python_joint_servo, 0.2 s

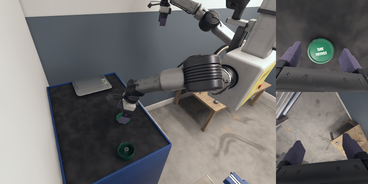R joints 122 -17 -115 19 -48 108 -13, 605 61 342, 0 1 -100, 76 -65 0, 94. L joints 22 125 -56 122 79 -43 -98, 273 632 42, 18 32 -93, 86 -50 0, 94. Torso joints 403. Base. Camera -178 952 631, 57 -53 -62, -63 -77 7
right.servo_j([2.123, -0.294, -2.012, 0.331, -0.829, 1.880, -0.231])
right.gripper.move(0.094)
left.servo_j([0.380, 2.175, -0.981, 2.126, 1.372, -0.757, -1.712])
left.gripper.move(0.094)
torso.move(0.403)
base.move(0.000, 0.000, 0.000)

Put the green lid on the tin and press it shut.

right.servo_j([2.123, -0.293, -2.012, 0.332, -0.829, 1.880, -0.230])
left.servo_j([0.370, 2.149, -0.990, 2.120, 1.333, -0.748, -1.691])
left.gripper.move(0.089)
